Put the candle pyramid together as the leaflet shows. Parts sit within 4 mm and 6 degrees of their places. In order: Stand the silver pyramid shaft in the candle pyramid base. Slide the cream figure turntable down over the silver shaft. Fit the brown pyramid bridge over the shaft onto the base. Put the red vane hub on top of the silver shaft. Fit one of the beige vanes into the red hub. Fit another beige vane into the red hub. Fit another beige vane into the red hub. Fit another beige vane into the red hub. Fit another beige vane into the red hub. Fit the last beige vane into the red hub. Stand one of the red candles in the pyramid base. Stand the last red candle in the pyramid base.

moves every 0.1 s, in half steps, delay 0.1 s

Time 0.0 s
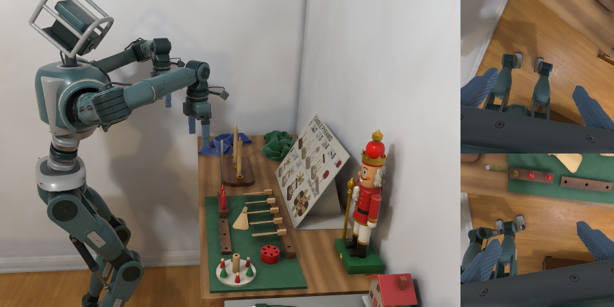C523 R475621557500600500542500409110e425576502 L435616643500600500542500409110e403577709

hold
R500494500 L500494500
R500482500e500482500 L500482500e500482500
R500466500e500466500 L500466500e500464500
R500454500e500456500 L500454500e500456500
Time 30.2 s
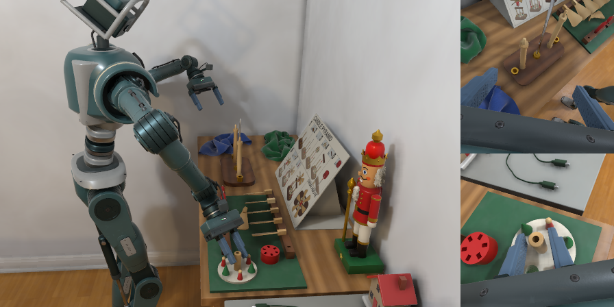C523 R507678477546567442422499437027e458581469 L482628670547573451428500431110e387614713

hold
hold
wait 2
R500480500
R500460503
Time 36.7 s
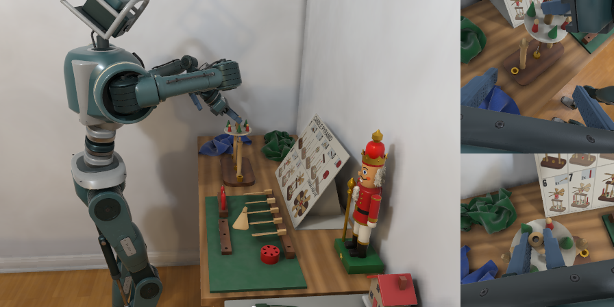C523 R510636637574567507510499401019e498572568 L482628670547573451428500431110e388615712

R499572498e497542512
R499572498e494542515
R500572500 Le501500502
R501568502
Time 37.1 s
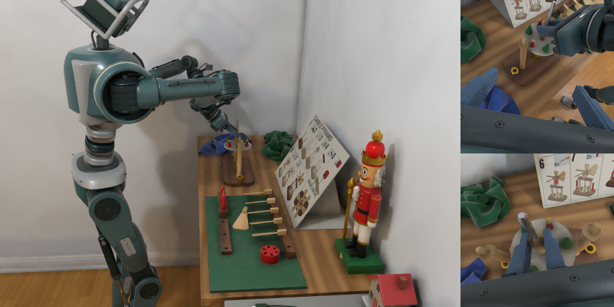C523 R510652637574567507510499401019e497581571 L482628670547573451428500431110e388615712

R499570498
R499570498
R500548500
R498528501
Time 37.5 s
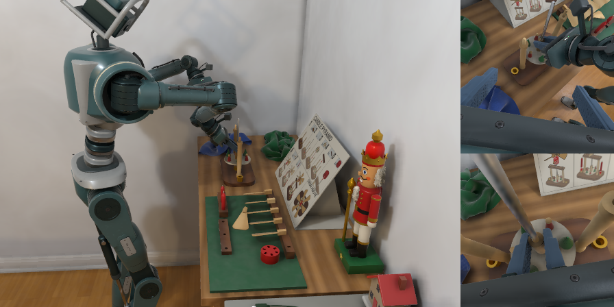C523 R510668637574567507510499401019e495591574 L482628670547573451428500431110e387614713

R500514500
R500508500
hold
hold
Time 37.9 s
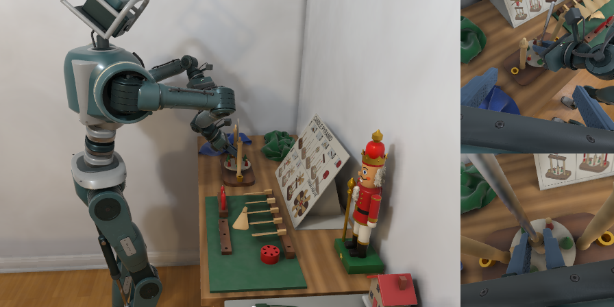C523 R510672637574567507510499401019e494594574 L482628670547573451428500431110e387614713

hold
R500500500498500501517
hold
hold
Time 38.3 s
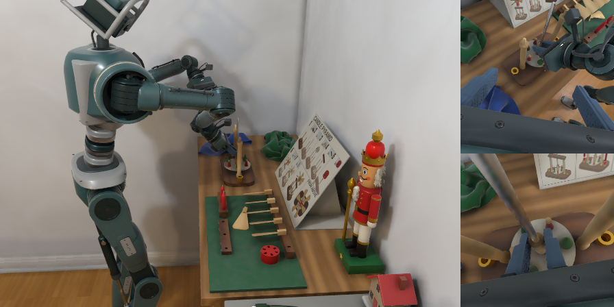C523 R510672637573568507510499401025e494594574 L482628670547573451428500431110e387614713

hold
hold
hold
R485486497
R468470495500500500505e502482503
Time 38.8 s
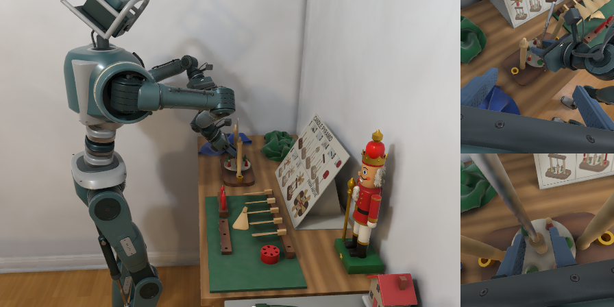C523 R510672637573568507510499401036e494594574 L482628670547573451428500431110e387614713

R458462495e501478507
R455460492500502500500e501476507
R460464475500508503500
R469472458499514508500
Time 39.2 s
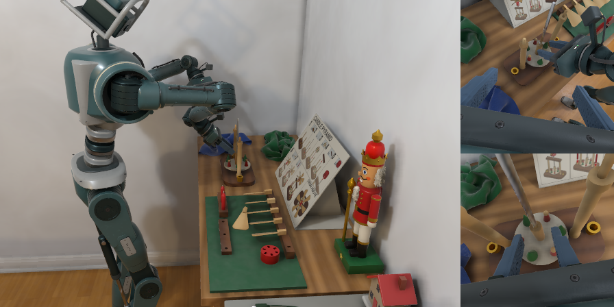C523 R502664636573568507510499401041e494590575 L482628670547573451428500431110e387614713

R486486437500522513500
R499498422501528514500
R506504414500530516500e523498439
R506506411501532517500e520496435
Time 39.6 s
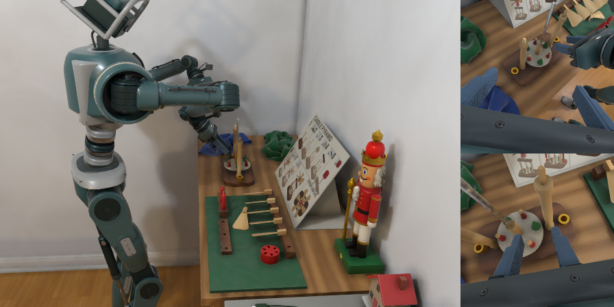C523 R498660623568574496495499400041e498589567 L482627670547573451428500431110e387614713

R505504412502532516500
R502502412504532515500
R501500410505532516500
R499498412505532516500e507492415
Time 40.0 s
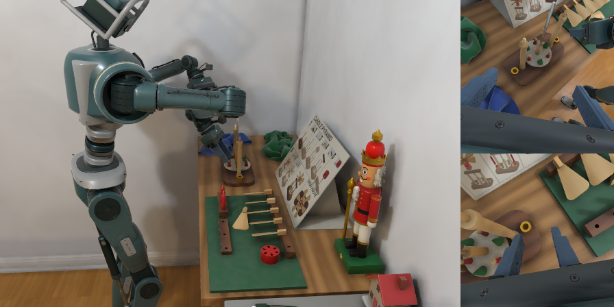C523 R499661603555581482471499404041e502589551 L482628670547573451428500431110e387614713

R497496413507534515500
R499494414507534515500
R497494416508532514500
R496496414510530513500
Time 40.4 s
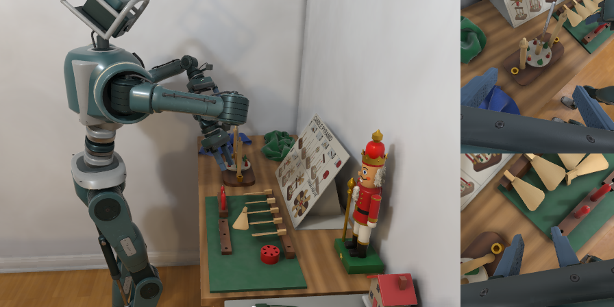C523 R498660583539588475448499415041e502588530 L482628670547573451428500431110e387614713

R496500417510530513500
R495502420510532513500e466488405
R496506421511532511500
R498512423513532510500
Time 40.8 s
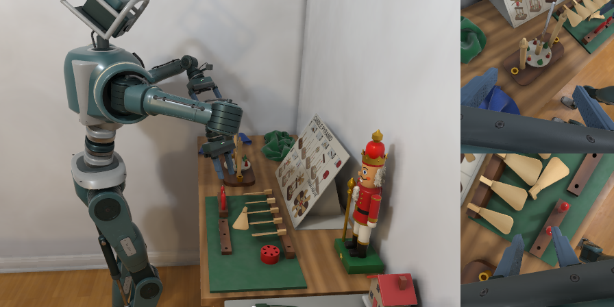C523 R497660565524594474429499430041e496586508 L482627670547573451428500431110e387614713

R496518424513532510500
R497522428513532510500
R497526431515532509500
R498532433515532506500
